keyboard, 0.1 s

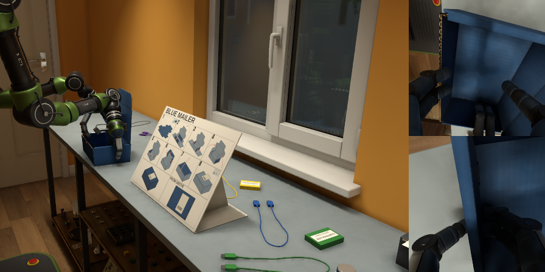R -341 502 1413, 3 100 -5, -47 6 88, 3, tips 0 -8 142, 12 12 145, -12 12 145. L -449 438 1527, 10 98 -20, 81 4 59, 68, tips 0 43 145, 12 -43 147, -12 -41 146. Base. Camera 533, 1 28 96, 100 -2 0

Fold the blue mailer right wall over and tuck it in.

R> x3 L> a3 r3 s8 k6 q3 l2 z5
